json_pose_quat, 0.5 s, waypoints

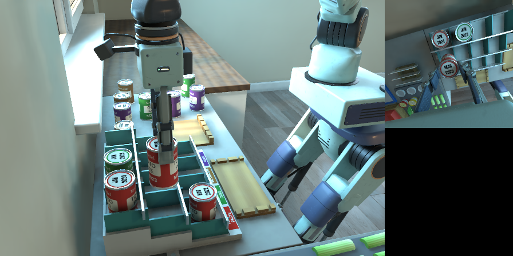R 572 300 998, -1 -1 -100, 1 -100 1, 53. Base. Camera 635 792 1299, -20 -85 -48, -97 23 0
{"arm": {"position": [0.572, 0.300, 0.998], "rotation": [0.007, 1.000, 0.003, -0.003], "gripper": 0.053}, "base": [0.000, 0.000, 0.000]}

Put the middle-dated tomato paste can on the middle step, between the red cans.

{"arm": {"position": [0.575, 0.306, 0.961], "rotation": [0.005, 1.000, 0.000, 0.000], "gripper": 0.040}}
